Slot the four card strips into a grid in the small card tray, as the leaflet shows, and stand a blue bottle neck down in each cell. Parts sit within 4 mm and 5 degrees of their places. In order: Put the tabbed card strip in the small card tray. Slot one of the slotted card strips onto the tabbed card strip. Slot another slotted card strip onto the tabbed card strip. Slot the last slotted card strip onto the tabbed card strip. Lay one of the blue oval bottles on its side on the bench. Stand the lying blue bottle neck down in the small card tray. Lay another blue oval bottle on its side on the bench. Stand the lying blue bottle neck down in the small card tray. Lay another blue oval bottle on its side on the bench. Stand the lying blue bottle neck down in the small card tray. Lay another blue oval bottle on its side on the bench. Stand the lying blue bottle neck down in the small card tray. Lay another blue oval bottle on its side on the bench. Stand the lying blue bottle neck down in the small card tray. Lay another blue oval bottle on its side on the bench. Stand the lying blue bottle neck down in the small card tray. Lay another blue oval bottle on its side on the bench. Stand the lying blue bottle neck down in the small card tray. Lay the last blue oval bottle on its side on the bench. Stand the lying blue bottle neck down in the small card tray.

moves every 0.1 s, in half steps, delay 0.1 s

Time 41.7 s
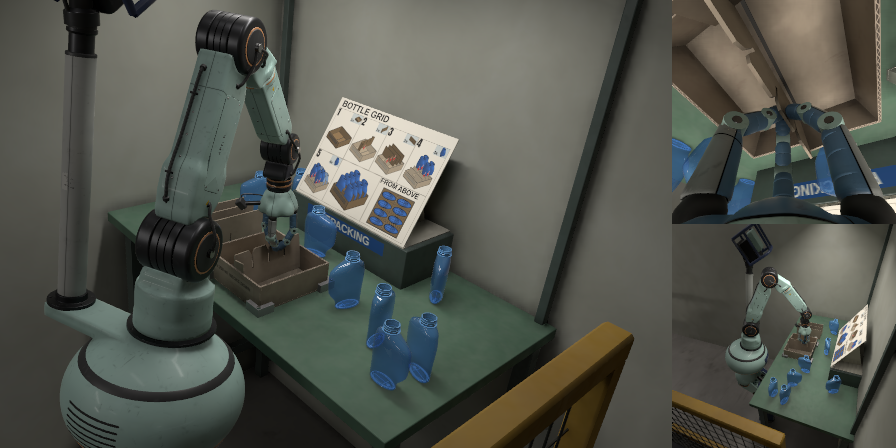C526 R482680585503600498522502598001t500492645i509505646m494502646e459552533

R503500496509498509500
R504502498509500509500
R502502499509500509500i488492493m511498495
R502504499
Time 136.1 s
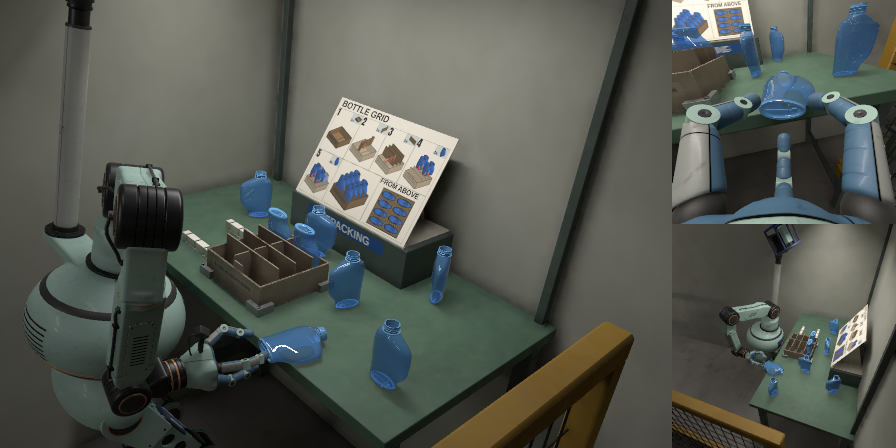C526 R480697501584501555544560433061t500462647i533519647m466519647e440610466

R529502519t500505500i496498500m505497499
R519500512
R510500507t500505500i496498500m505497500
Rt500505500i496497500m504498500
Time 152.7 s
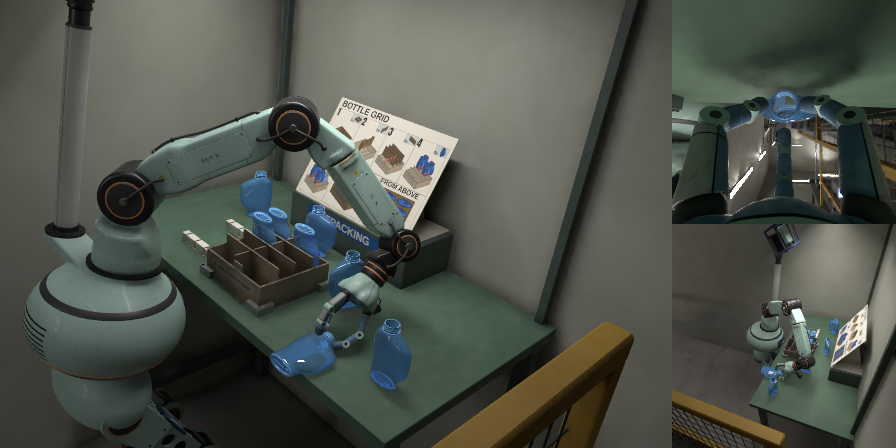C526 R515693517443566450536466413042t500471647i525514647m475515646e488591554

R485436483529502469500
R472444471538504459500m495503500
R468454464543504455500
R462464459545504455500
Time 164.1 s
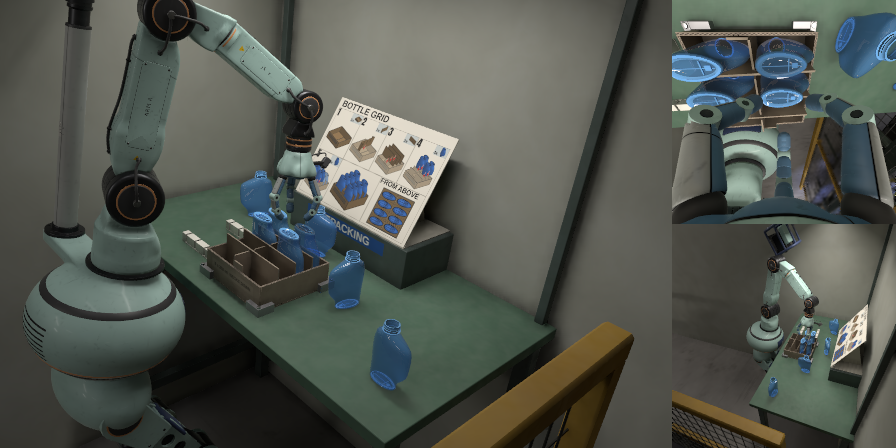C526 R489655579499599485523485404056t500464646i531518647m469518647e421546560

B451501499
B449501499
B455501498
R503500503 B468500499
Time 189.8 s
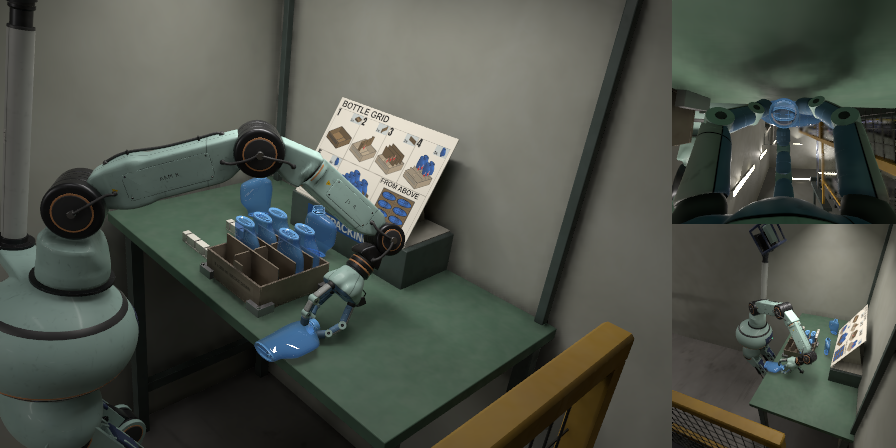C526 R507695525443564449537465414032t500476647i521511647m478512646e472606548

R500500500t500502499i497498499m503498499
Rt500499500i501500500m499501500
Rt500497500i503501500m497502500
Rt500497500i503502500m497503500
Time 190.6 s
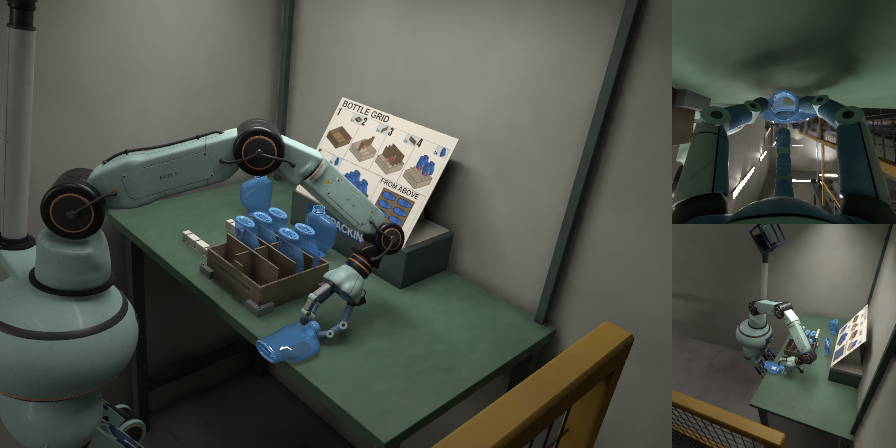C526 R507695525443565450536466413040t500472647i525513647m475514646e471605548

R501496501i500501500
R504474504501500499500
R506450503504500496500t500495500i504503500m495503501
R496436493515500481500t500490500i508505500m491505501
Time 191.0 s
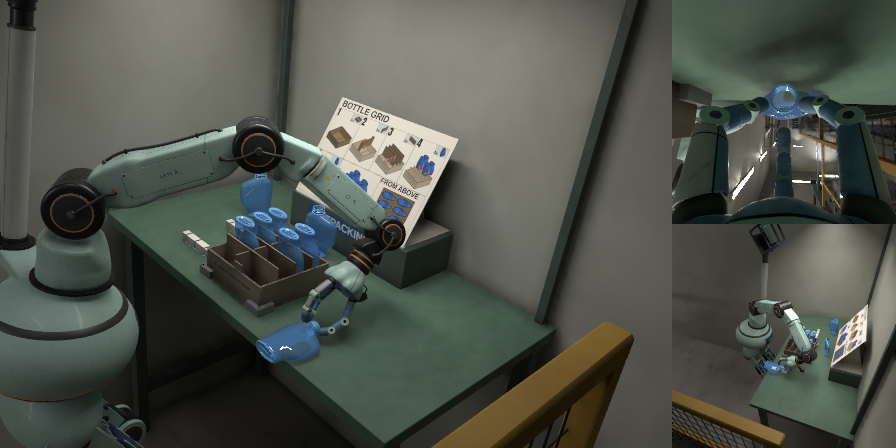C526 R508691526444566451536466413041t500471647i525514647m476514646e471603548

R482436484527502468500m492505500
R472440474537504458500
R466452466541506453500
R462464462544506453500
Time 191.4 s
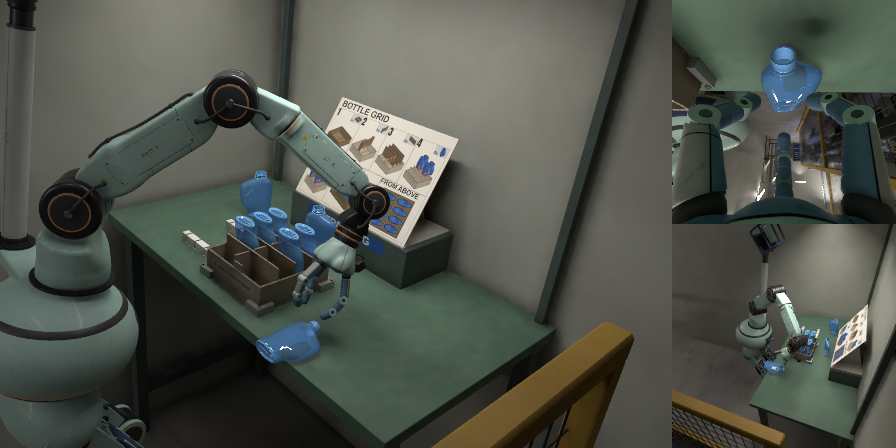C526 R504680522463587468527477407059t500462647i532518647m468519647e458580542

R457474458544506453500
R455482455544506453500
R452490455545506455500
R453502454545504455500
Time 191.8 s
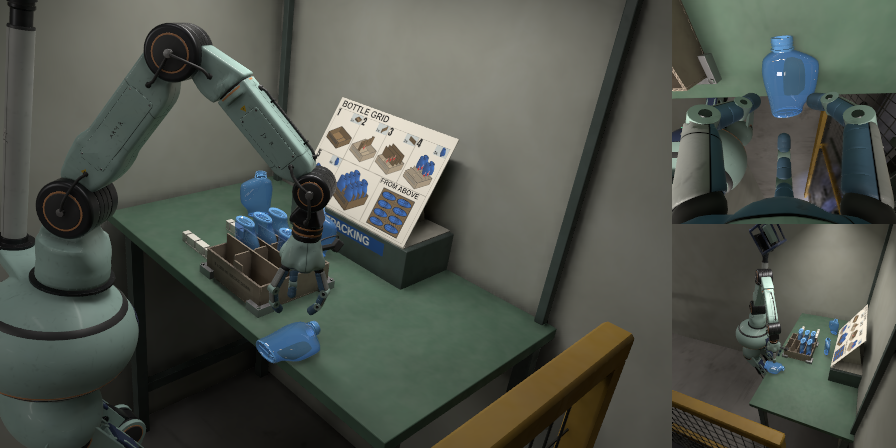C526 R495675514495600501519501402060t500462647i533519647m467519646e436558532

R456510456545504455500
R459516459545504455500
R463520463545504455500
R469526466545504455500
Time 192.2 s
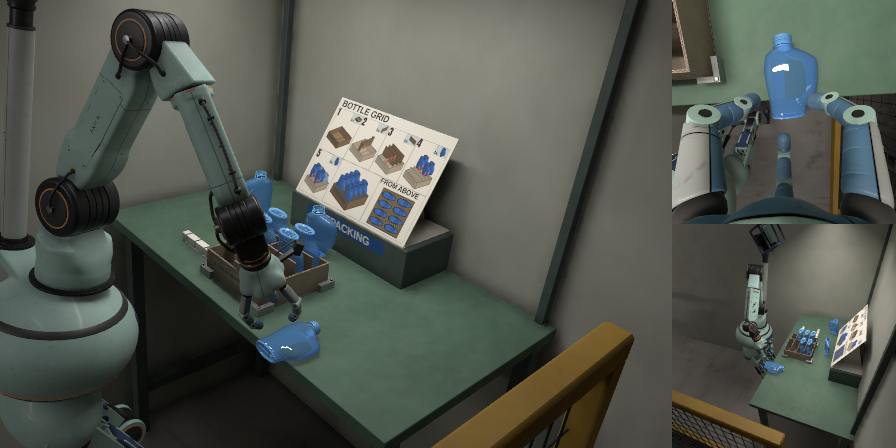C526 R487677506529590533520528406060t500462647i533519647m467519646e426553522

R473530470546504453500
R479532472546502453500
R481534477546502453500
R482536481545504455500
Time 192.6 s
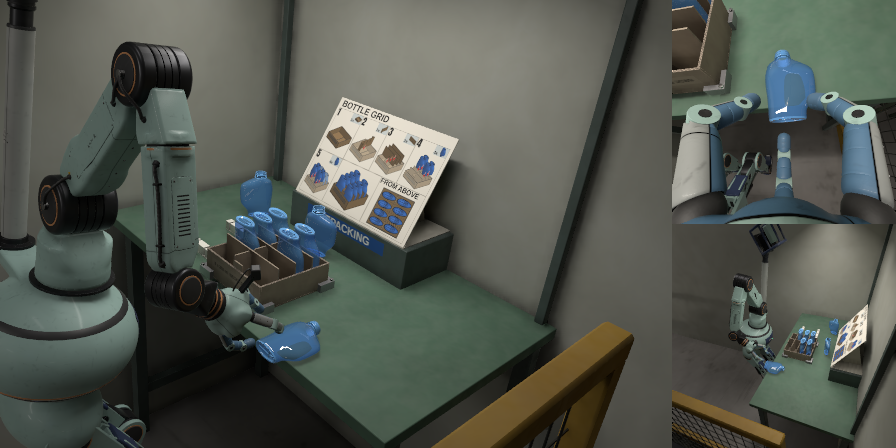C526 R482682501556559558531551419060t500462647i533519647m467519646e433562499

R484542485545502455500
R488546489545500457500
R493550493541500462500
R499546501527502474500
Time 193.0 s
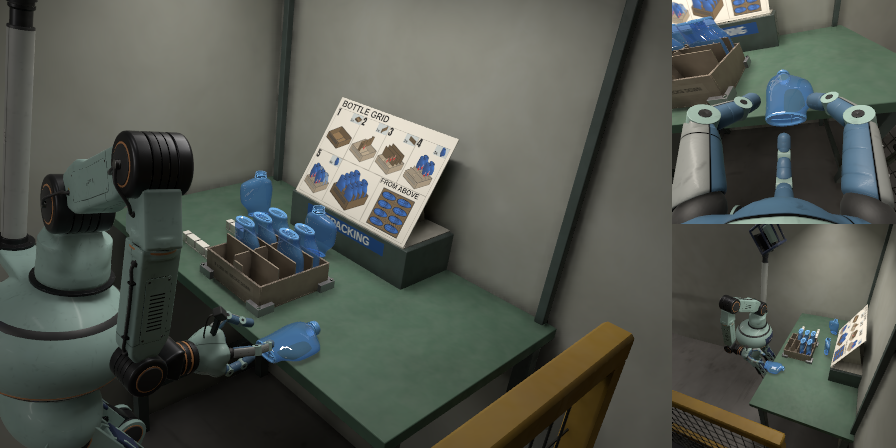C526 R479690498570517570547562437060t500462647i533519647m467519646e440589470

R502540507516502485500
R504526507510500493500
R503512503
R501504501
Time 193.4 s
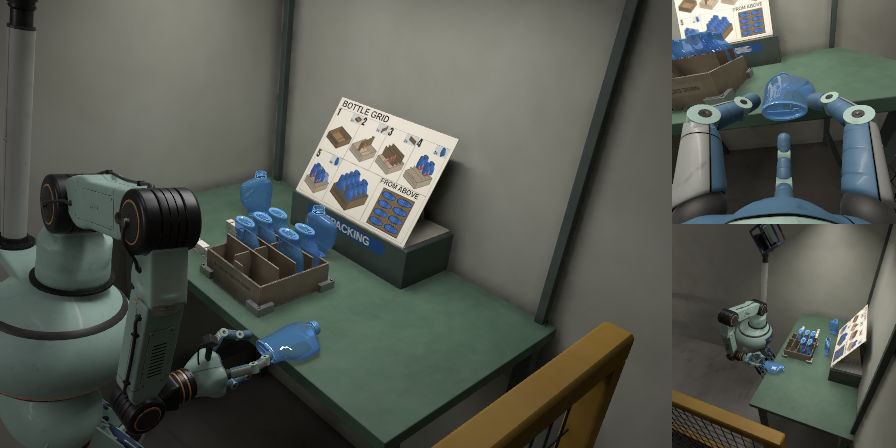C526 R480697499571501570554563444060t500462647i533519647m467519646e445609463

R499502501500500500500
hold
hold
hold
R512504511497498497500
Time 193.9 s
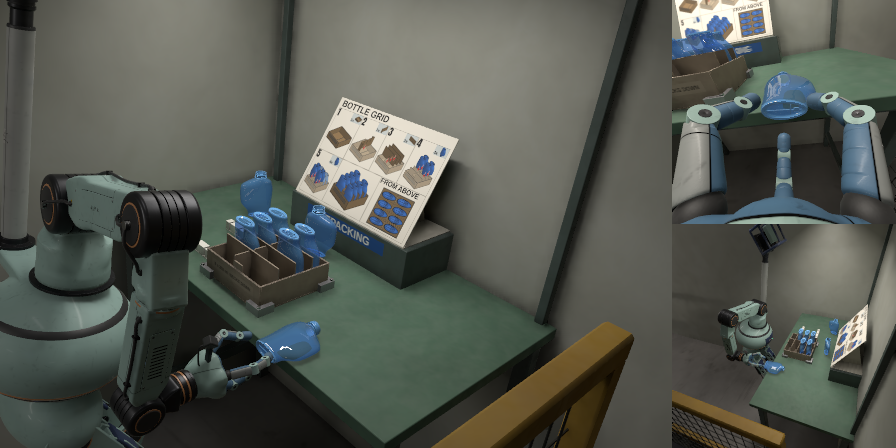C526 R480697499571501570554563445060t500462647i533519647m467519646e445610462

R525508523496496496500
R528506529
R524502525t500506499i495497499m504497500
R516500515t500506499
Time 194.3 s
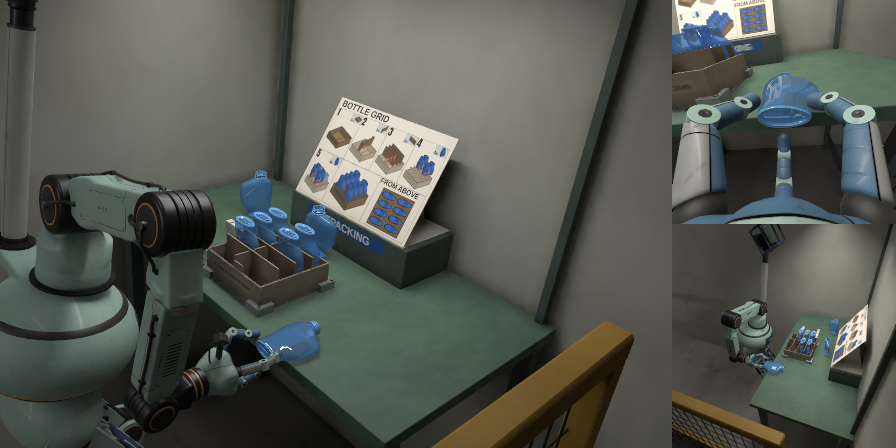C526 R484698503570501571556561444060t500462647i533519647m467519646e449611466

R509500508t500505500i495497500m504498500
Rt500504500i496498500m504498500
Rt500504500i496498500m504498500
R500500500t500504500i495498500m504498500
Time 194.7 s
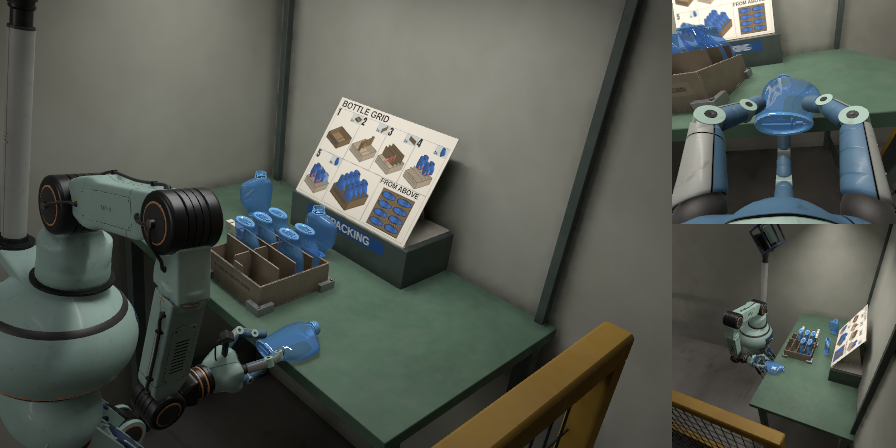C526 R486698505570501571556561444047t500469646i527515647m472516646e452611469

Rt500499500i496498500m504498500
Ri500501500m504498500
Rt500501500i499499499m500499500
Rt500505499i494497498m504498498
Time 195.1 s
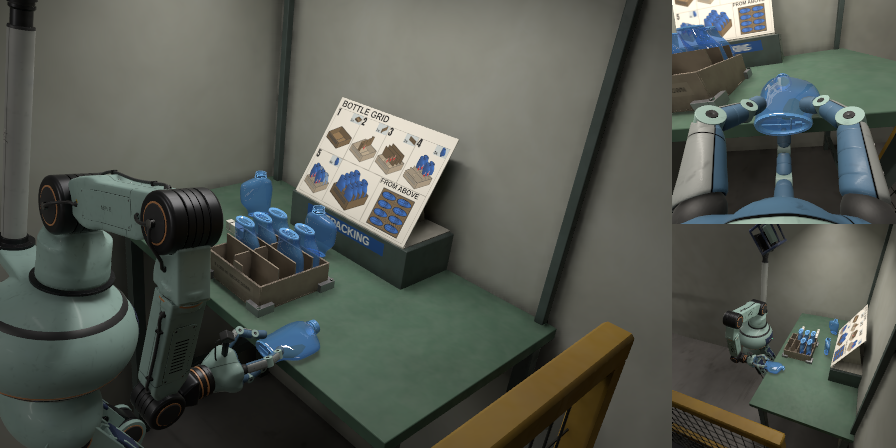C526 R486698505570501571556561444043t500468646i525515647m476514647e452611469

Rt500508498i490494497m508496497
R500496500
R501476501i492497497m508495497
R504450504499500501500i493499498
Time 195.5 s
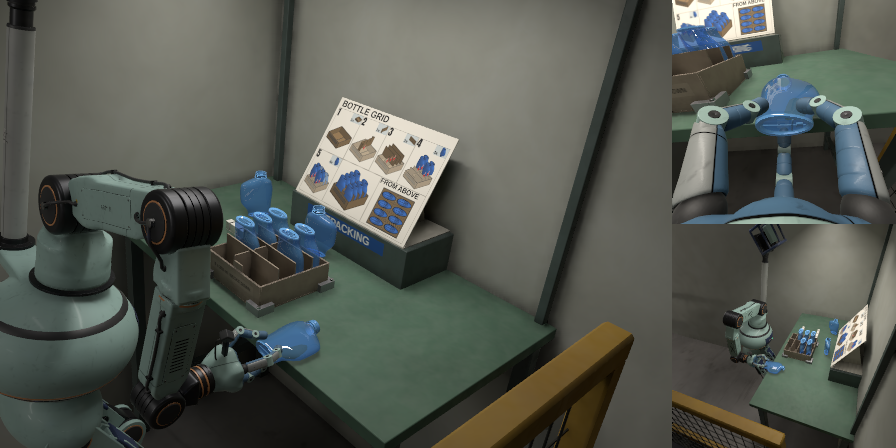C526 R486697505570501571556561444038t500472646i522511646m476514646e452611469

R515428516490500507500i494500498
R527416530482500516500i494500498m507495497
R530416539474498525500
R527422539466498531500
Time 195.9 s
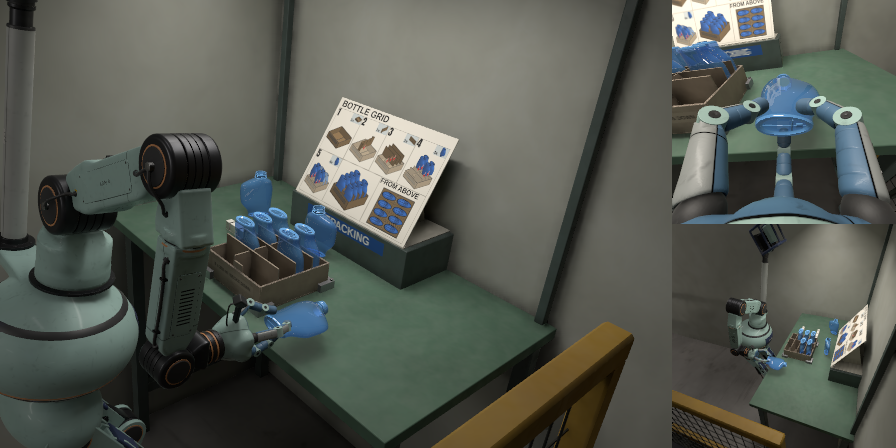C526 R490682509569514571550561438038t500472646i521512646m475514646e449592478

R521426539462498535500
R518430542462498535500
R517432546460500534500
R516430550462498535500i494500499
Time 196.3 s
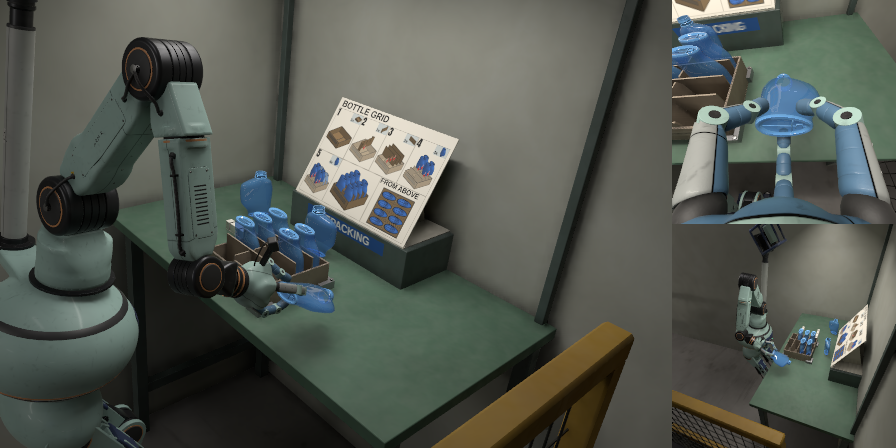C526 R494668518560550563537552423038t500472646i521512646m475514646e435561506

R510430556463498534500
R508432559463498534500
R504432566463498534500
R501434572463498534500
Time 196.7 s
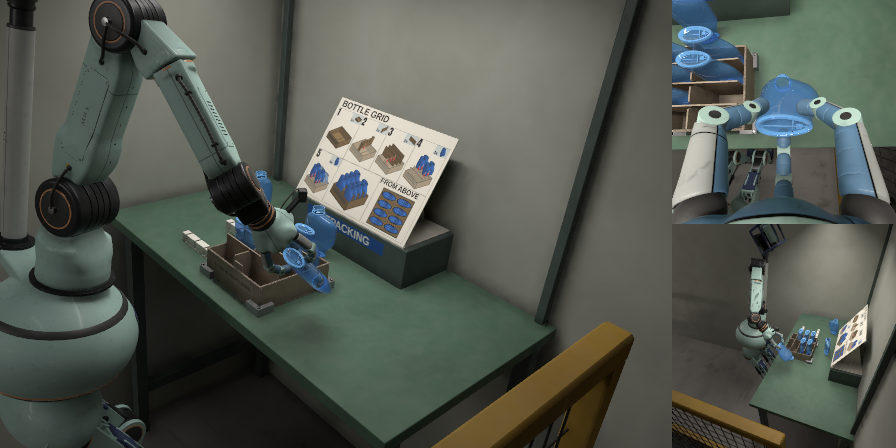C526 R496654530542579545527536411038t500472646i521513646m475514646e414548530

R491438580463498534500
R480442586464498535500
R468450590463498537500
R458460595463498537500
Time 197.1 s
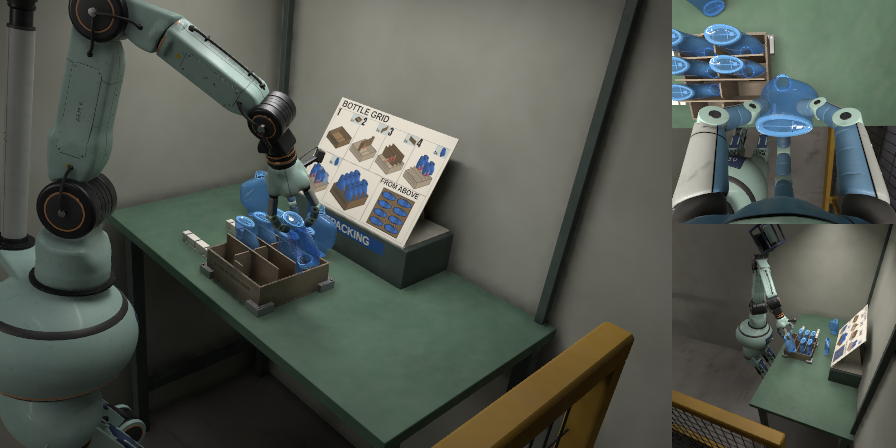C526 R492641547520596521523516404038t500472646i521513646m475514646e401545538

R448478591470498529500
R445494583478498523500i495500498m509495497
R457512561489498515500
R476524538
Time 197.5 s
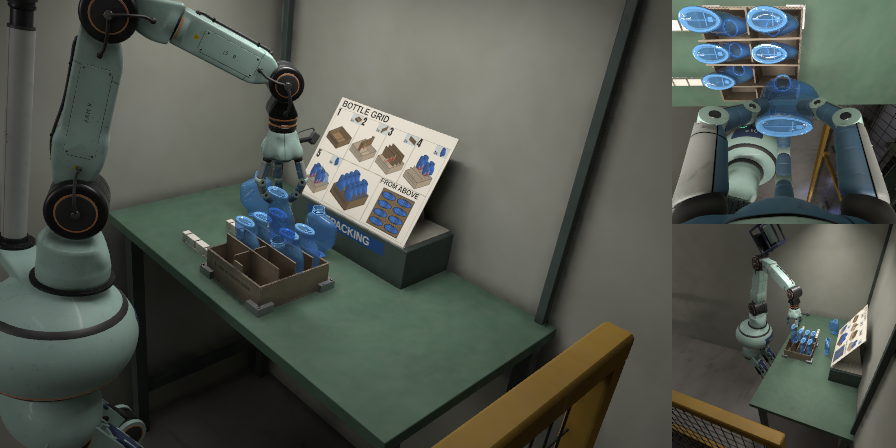C526 R482637565501600500523499403038t500472646i521513646m475514646e402546541

R489522517
R496512507
hold
hold
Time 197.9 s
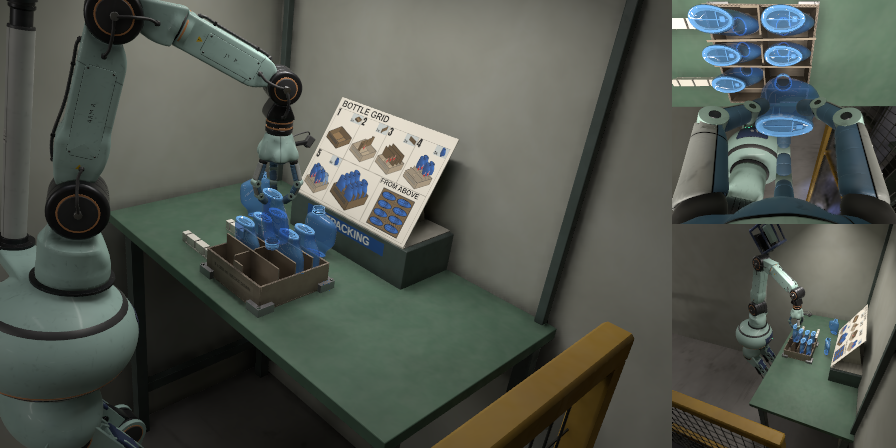C526 R480641569500600500523500403038t500473646i521513646m475514646e403546542

hold
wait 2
R504518507493496504500
R508538512486490506500
R508552512489492506500
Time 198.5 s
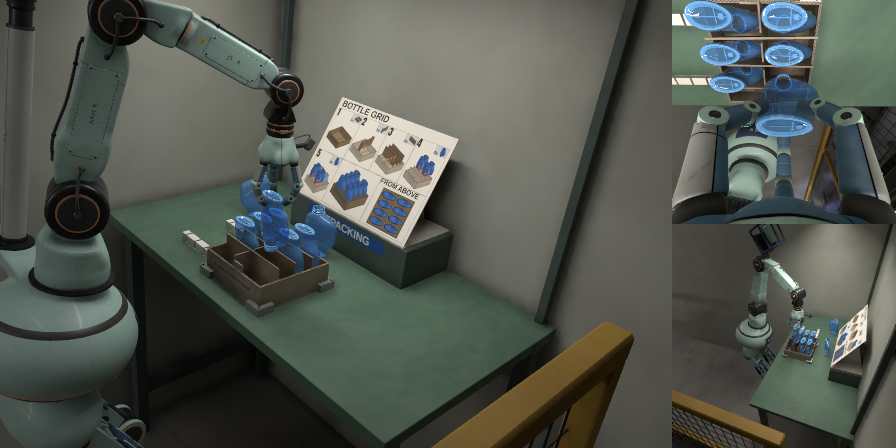C526 R480643570498600497525497403038t500473646i521513646m475514646e405546543

R503558506
R500560500
R499562499
R500560500
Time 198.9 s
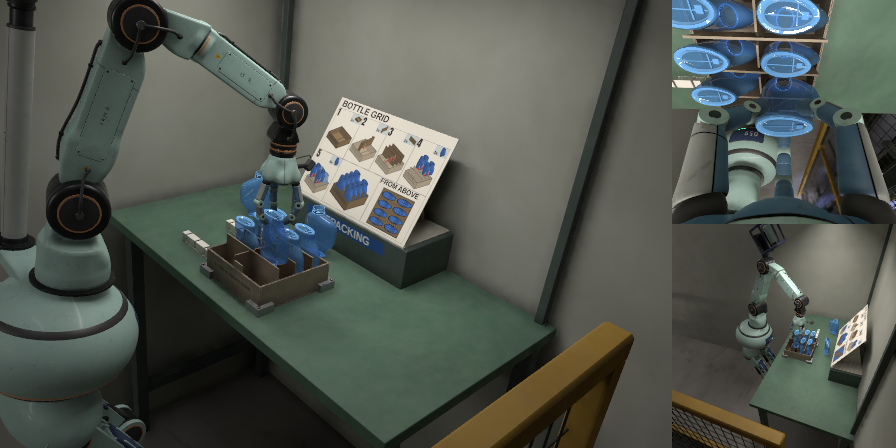C526 R480656570496600493528495404038t500473646i521513646m475514646e413549546

R500558500
R500552500
R500542500
R500524500
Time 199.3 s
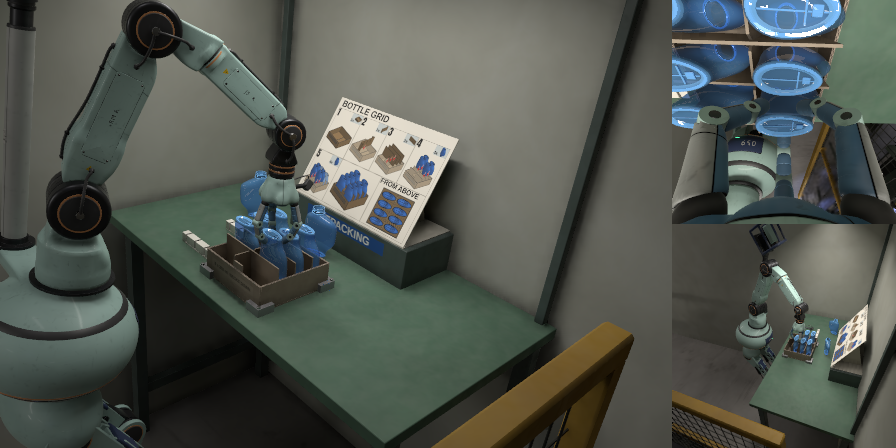C526 R480668571496600493528495404038t500473646i521513646m475514646e418552549

R500508500
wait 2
Rt500502500i497500500m505497499
Rt500499500i499500500m500499500
Rt500498500i502501500m498501500
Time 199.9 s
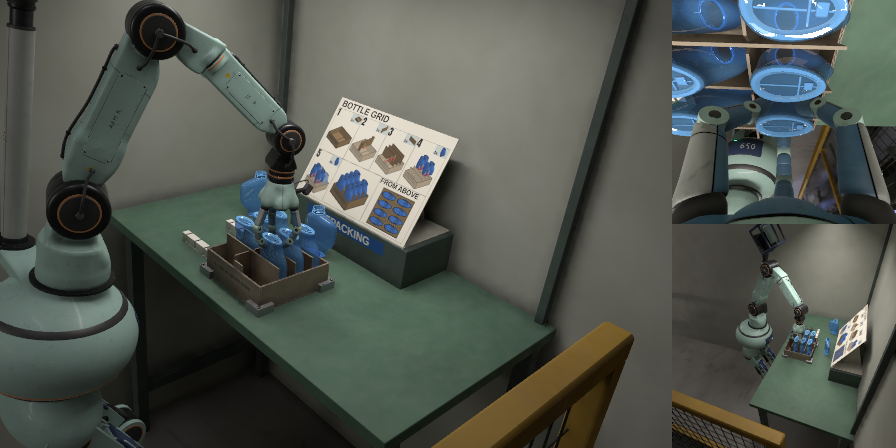C526 R480670571496600493528495404039t500472646i521513646m474515647e420552550

Rt500496500i504502500m497502500
Rt500493500i509505500m495503500
Ri509505501m495503500
Rm498502500
Rt500499501i503501500
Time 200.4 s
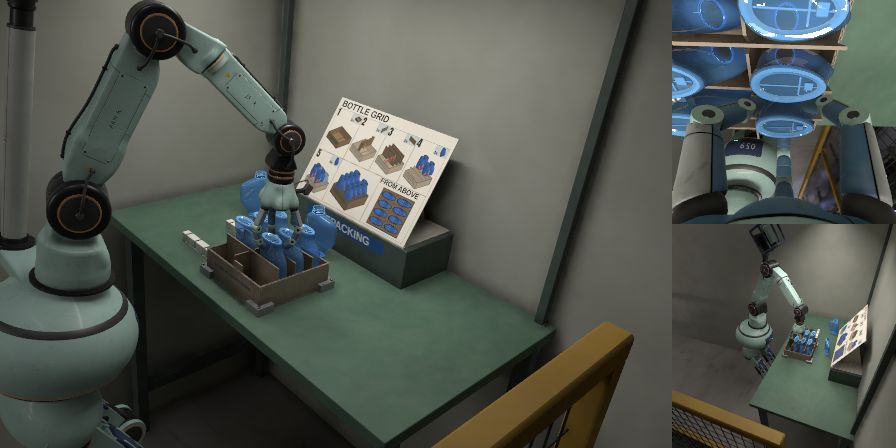C526 R480670571496600493528495404053t500466646i528517646m469517647e420552550

hold
hold
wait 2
R500476500t500499500
R503450506501498499500t500503500i497498500m503498500
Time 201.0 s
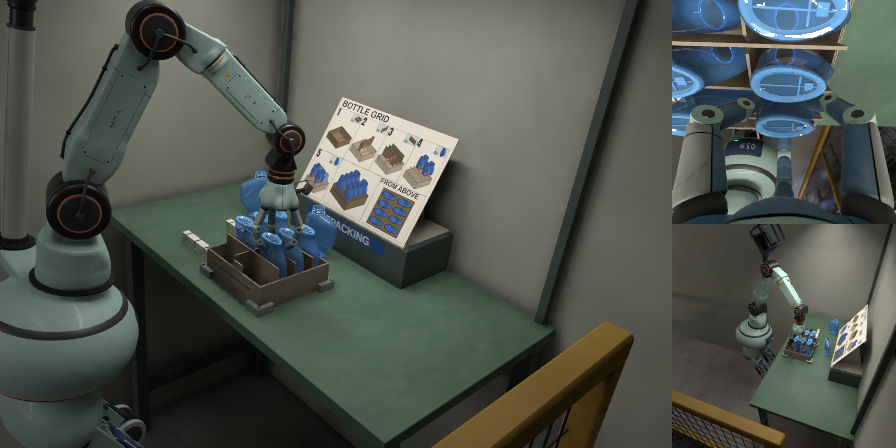C526 R480669571496600493528495404056t500465647i531518646m469518647e420552550

R514440532510494495500t500504499i496498499m504497499
R528442561518488492500t500503500i497498500m503498500
R540462586525482488500t500503499i497498499m504498499
R548482604532478483500t500499500i501500500m499500500
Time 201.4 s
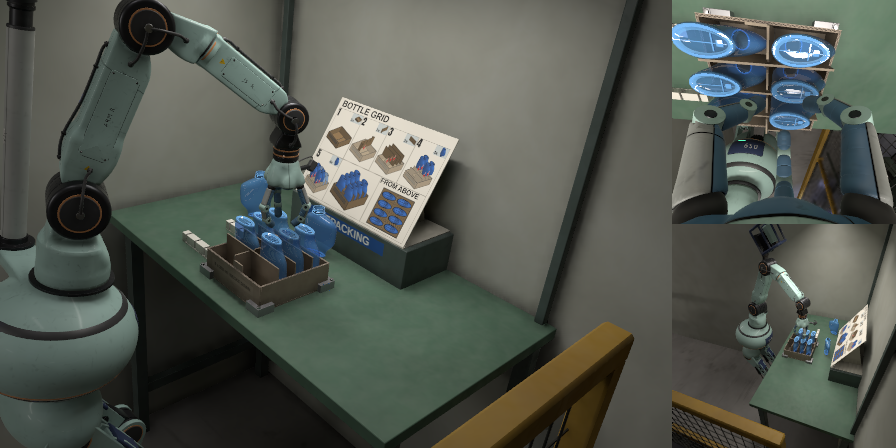C526 R485657580501600502534502406048t500468646i528516646m472516646e415550548

R552496611535478480500t500500501i500500501m500500501
R552502611533480479500t500499501m499500501
R549510603529484478500
R543516589525488479500
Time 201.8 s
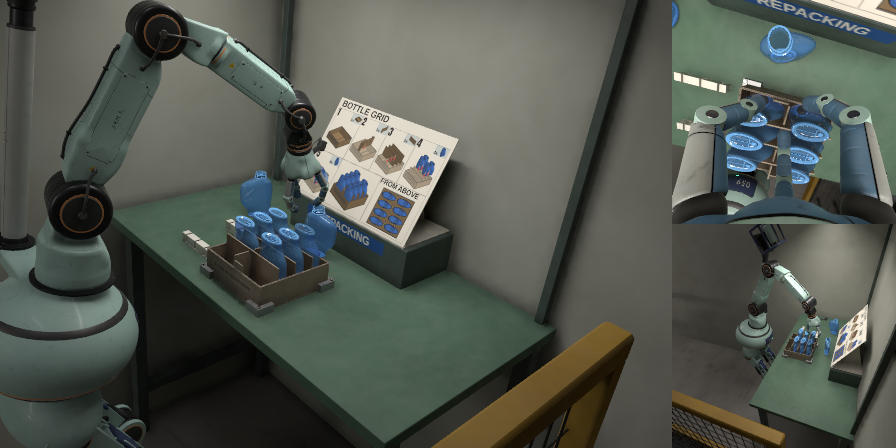C526 R496656604512596526549517415049t500468647i528516647m472516647e420553552

R533524564518492484500
R520528538510496490500
R509522519
R503512508
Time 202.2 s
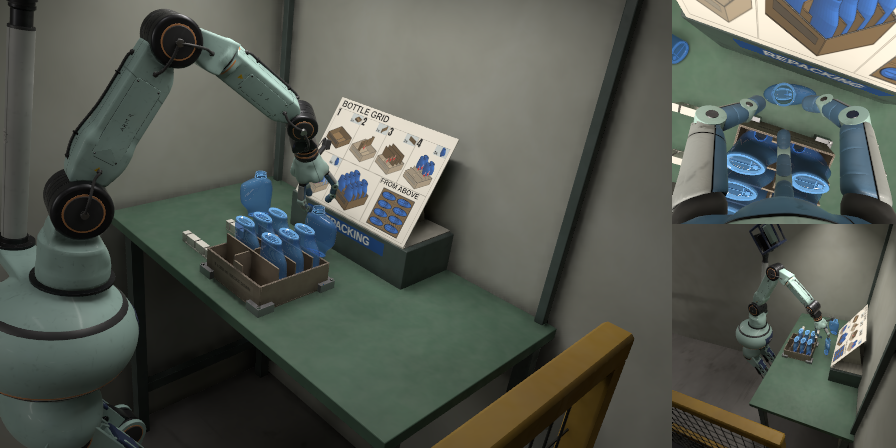C526 R502661616519591536555520419048t500468647i528516647m472516647e426557557

hold
hold
hold
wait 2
R504518507
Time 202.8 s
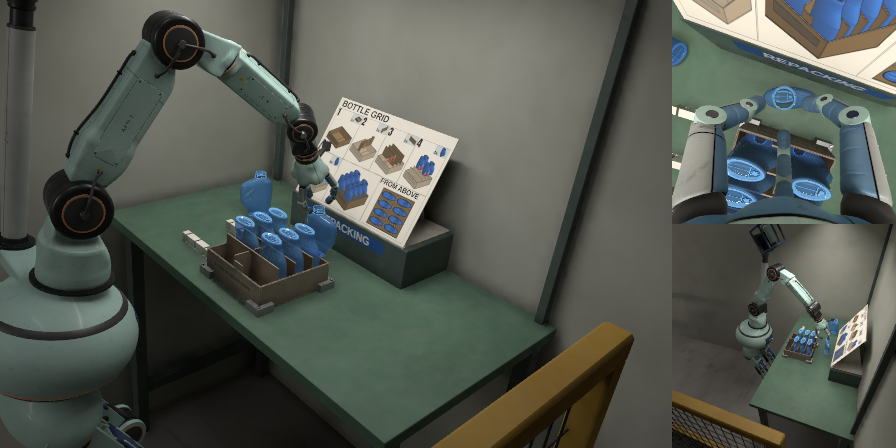C526 R502662617520591536555520419048t500468647i528516647m472516647e426558557

R509536514503502500500
R509542517
R509534514t500506500i495497500m505497500
R505524510
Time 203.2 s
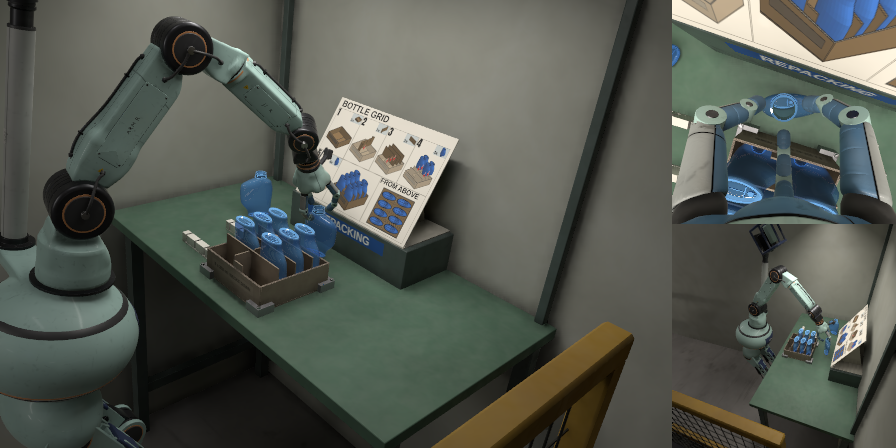C526 R504669620520591537555521419048t500468647i528516647m472516647e430560560

R503514506t500506500i495497500m505497500
Rt500506500i495497500m505497500
Rt500506500i495497500m505497500
Rt500506500i495497500m505497500
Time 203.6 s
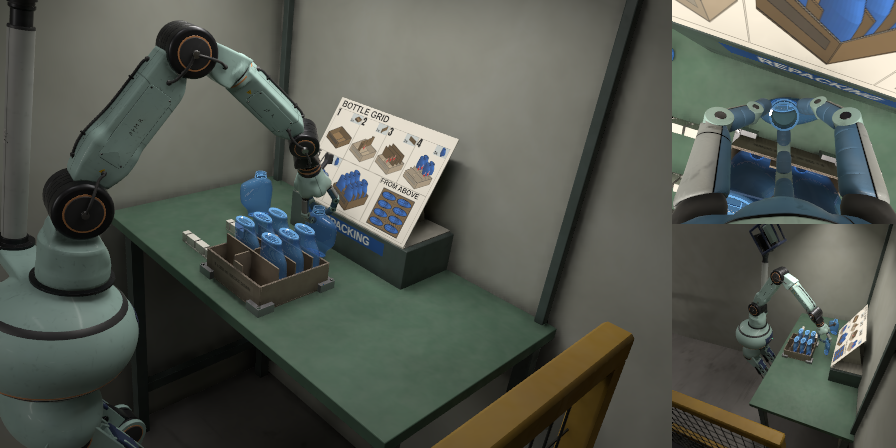C526 R505672621520591537555521419034t500476647i522512647m478512647e432562562

Rt500503498i497498498m504498498
Rt500506497i492495496m508496496
Rt500509495i488493494m512493494
Rt500510496
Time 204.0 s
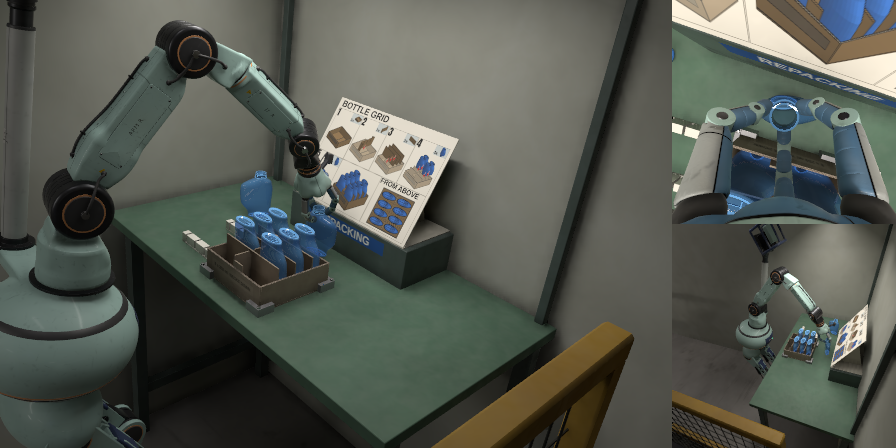C526 R504671621520591537555521419030t500477647i520512647m480511647e432562561

Ri489493495
R500496500
R501476501i490492495
R506448503
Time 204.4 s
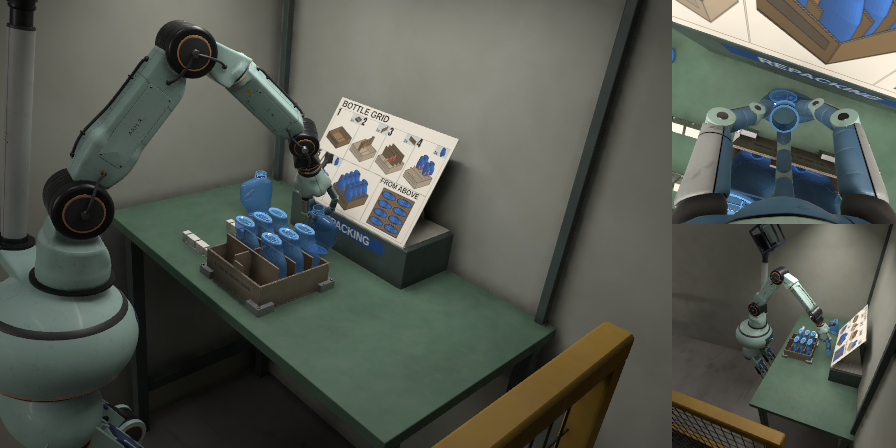C526 R504671621520591537555521419028t500478647i519512646m482510646e432562561

R511416502
R518394498497498500500i491491495m508495496
R526384484489496506500
R531384466482496513500
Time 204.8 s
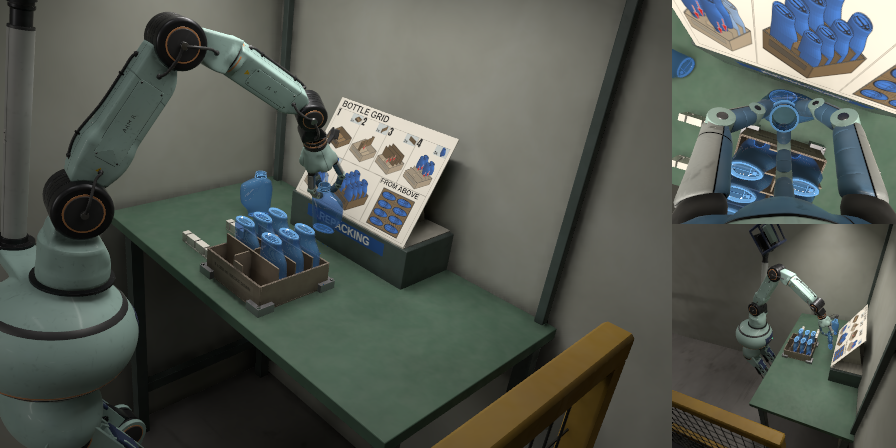C526 R507651620519591536555520419028t500478647i519512646m482510646e427558558

R532408434472498521500
R532434404464500527500
R526464384459504530500
R520490376457506531500
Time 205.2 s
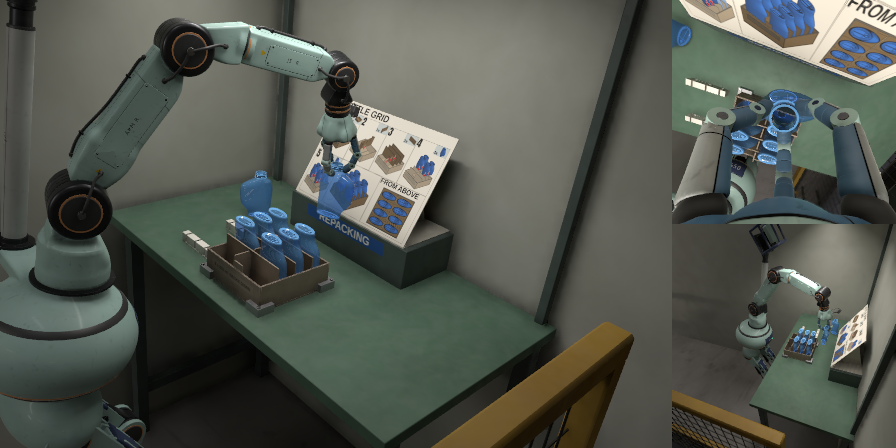C526 R514633604504599515554511416028t500478647i519512646m482510646e432560557

R514510374456510530500
R510524372456512530500
R504536375457514528500
R498548376458514527500i491490495
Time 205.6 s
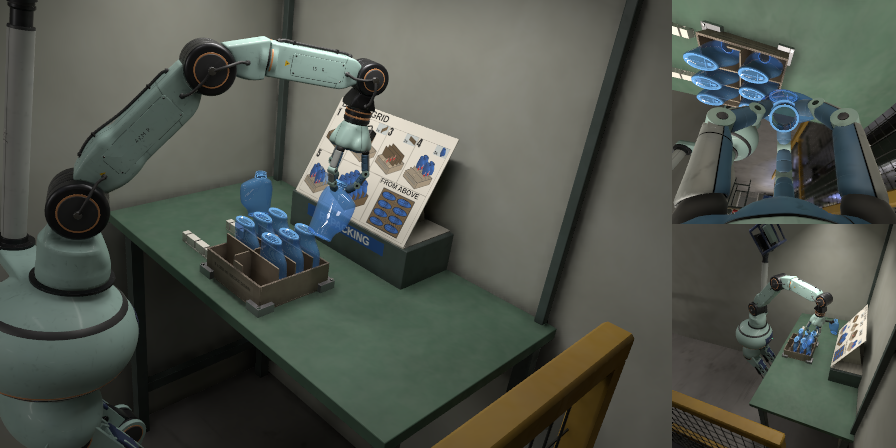C526 R516635576482597485546495412028t500478647i519512646m482510646e443569556

R492560383461514524500
R488572390461514524500
R482586399465514522500m507496497
R477598410471512522500
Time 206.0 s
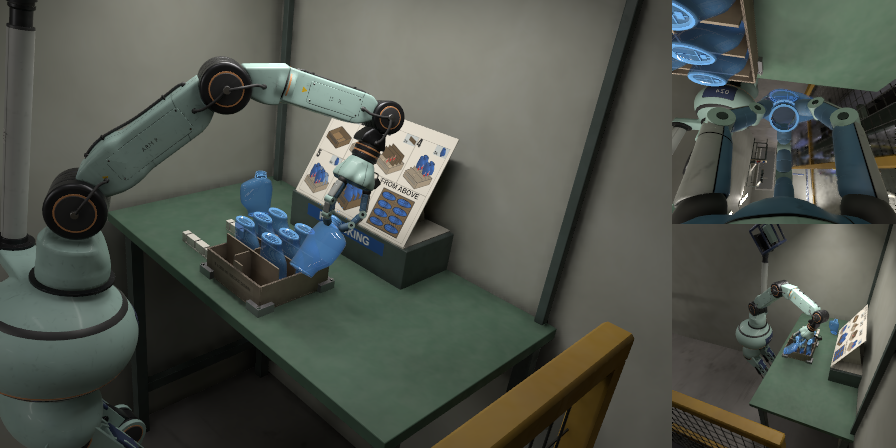C526 R513648551463585463539478411028t500477647i520511646m482510646e452576553

R473606423475510521500
R471614435477508519500
R468616449482506516500m506495498
R468618462488504513500
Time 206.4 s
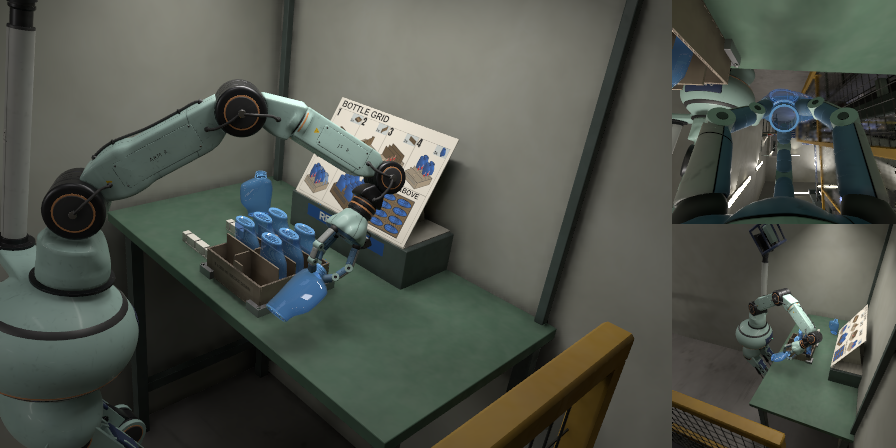C526 R507671534448571452536467413028t500477647i520511646m482510646e461586551

R474602478495504509500
R483586489
R493562499500500500500
R502548504t500509496i491492495m504497498
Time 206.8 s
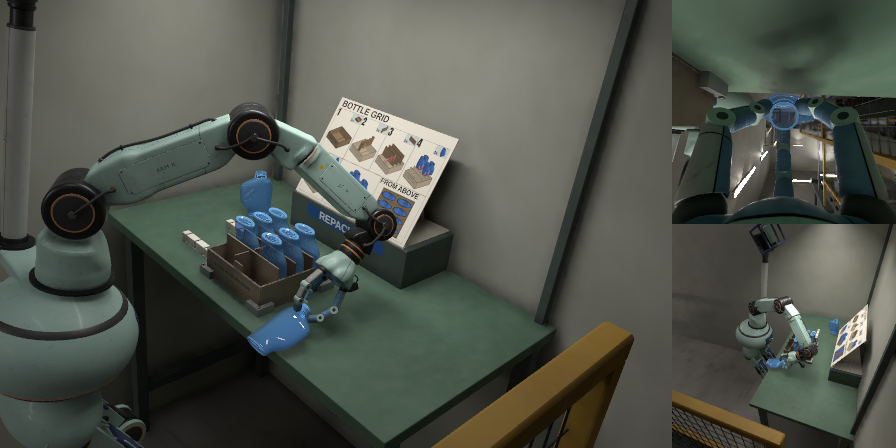C526 R502691530443565450536466413029t500477647i521510647m481510646e468597550

R503528506t500508497i492493496m505497498
Rt500509496i491493495m509496497
Rt500511495i490492494m512494496
Rt500512495i489492494
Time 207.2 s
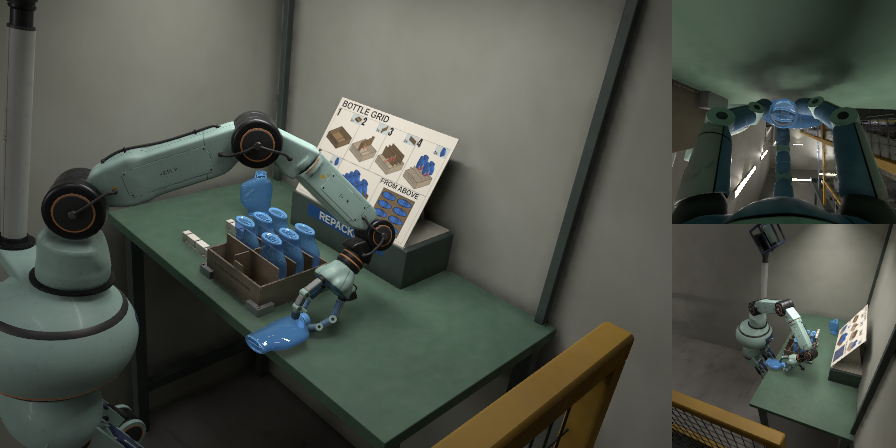C526 R502695531443565450537465414032t500476647i521510647m477512647e469602551

Rt500509497i492494496m509495497
R503500500t500503499i497498499m503498499
R503498500t500499500i501500500m499500500
R501498501t500497500i503501500m497502500
Rt500495500i505502500m495503500
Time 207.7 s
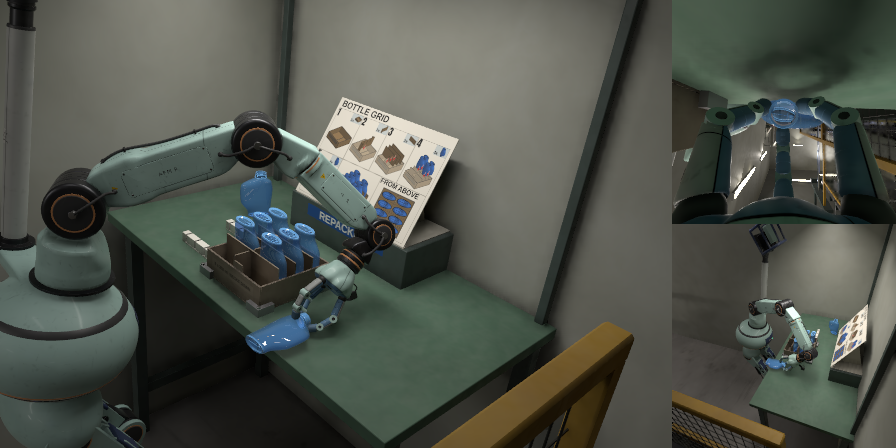C526 R502695531443565450537466413035t500475647i522512647m477512647e469602551

Rt500494499i505503499m495504500
R500500500500500500500t500496499i503503500m498502500
Rt500499500i501502500m501501500
hold
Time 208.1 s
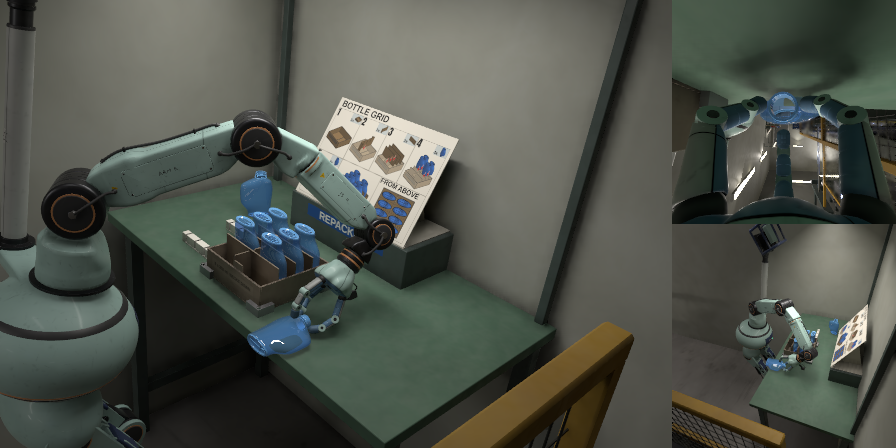C526 R502695531443566450536466413046t500469647i526514647m472515647e469601551

R501494501t500501500
R504474504501500499500
R504452504505500494500t500495500i505503500m495503500
R494444492516500482500t500491500i507504500m493504500
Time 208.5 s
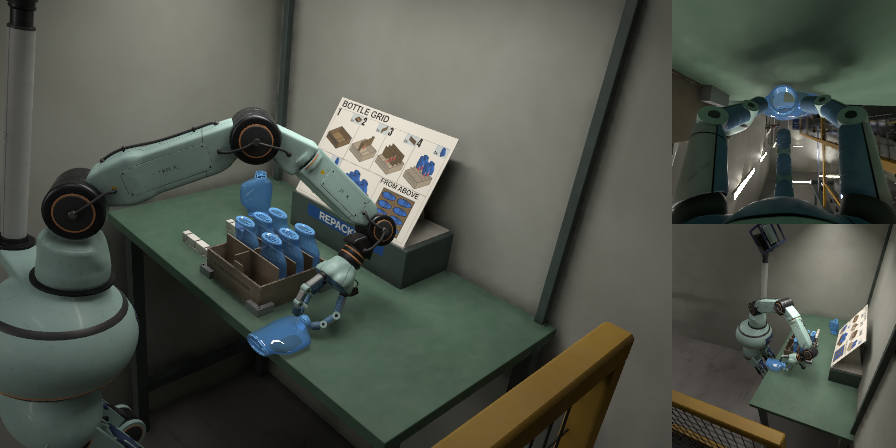C526 R503692531444567451536466413044t500470647i526515647m474515647e469600551

R481446479529502469500
R472454471538504459500
R466466466542504455500
R460476460545504455500
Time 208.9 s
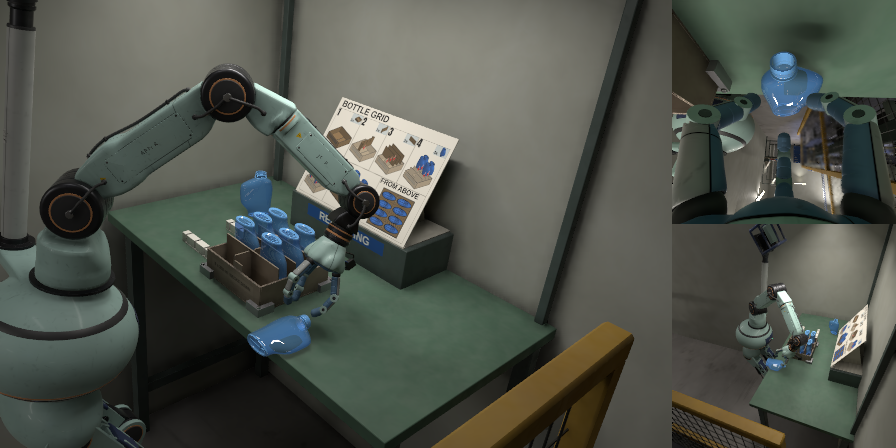C526 R499682527462587469528479406060t500461647i533519647m467519647e456578545

R457484458545504455500
R457492455545504455500
R456498453545504455500
R457504455544504456500
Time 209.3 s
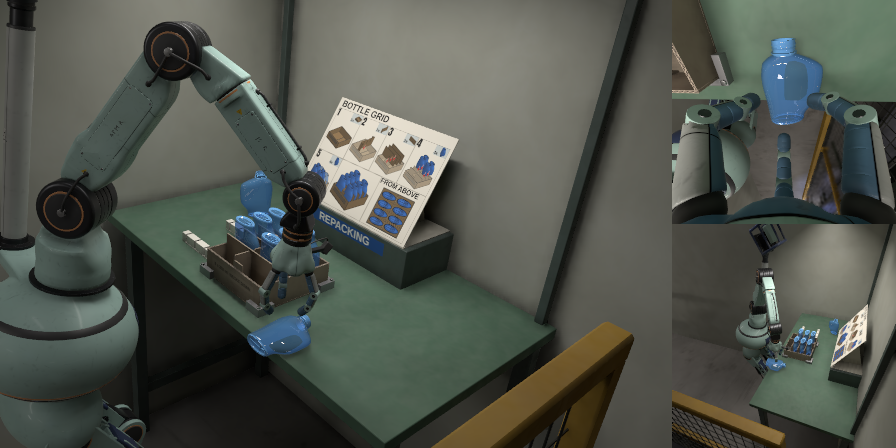C526 R490680519495600503522504403061t500461647i533519647m467519647e435558534

R459510459542504457500
R462514462544504459500
R466516463545502457500
R470520464545502455500
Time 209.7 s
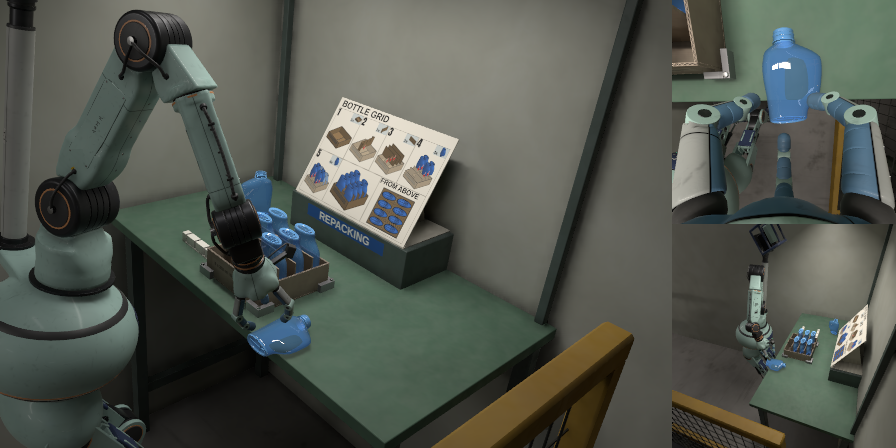C526 R482682512525590534523529407061t500461647i533519647m467519647e427553523

R475522468546502453500
R478524474545502455500
R479526475545504455500
R481528479545504455500
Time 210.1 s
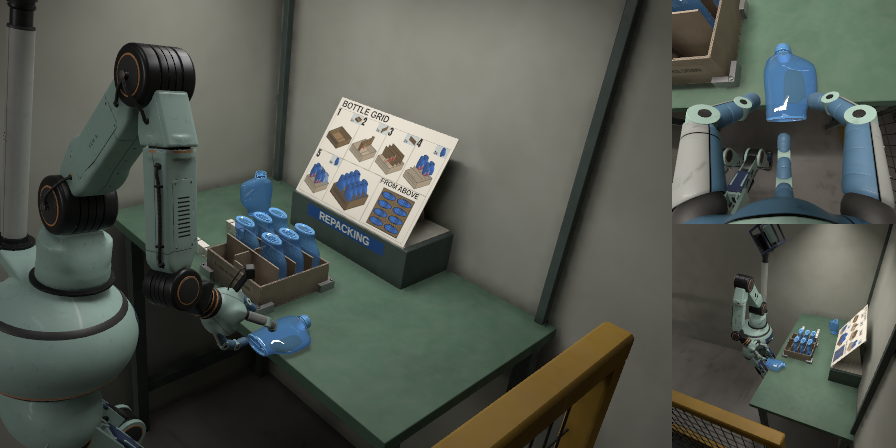C526 R477686506553561559534549420061t500461647i533519647m467519647e434563499

R484530482547502456500
R487536488544500459500
R490540493541500462500
R497538500529500472500
